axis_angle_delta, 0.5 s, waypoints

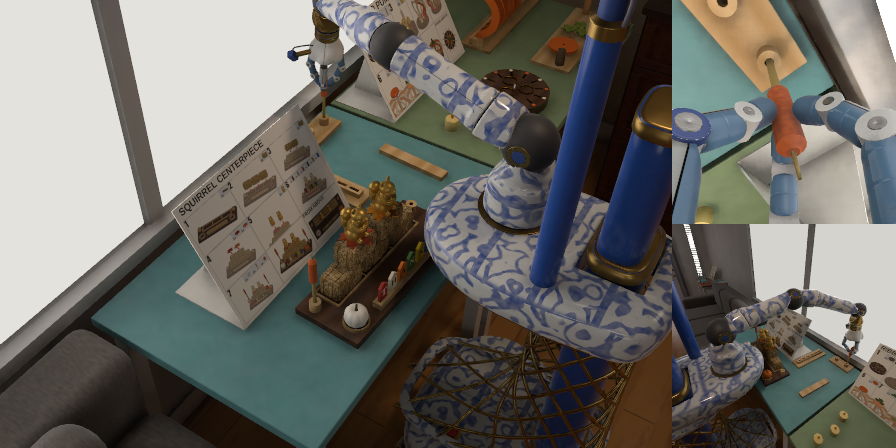R 687 -226 144, 12 -8 -99, 44 -89 12, 13, tips 0 -14 145, 13 7 145, -12 7 146. Base. Camera -291 1207 1320, 40 -60 -70, -84 -55 -1

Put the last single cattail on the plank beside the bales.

position: 0.0 0.0 3.0; gripper: 0.0; thumb: 0.0 1.0 -0.5; index: -1.3 -0.7 -0.7; middle: 1.3 -0.7 -0.8
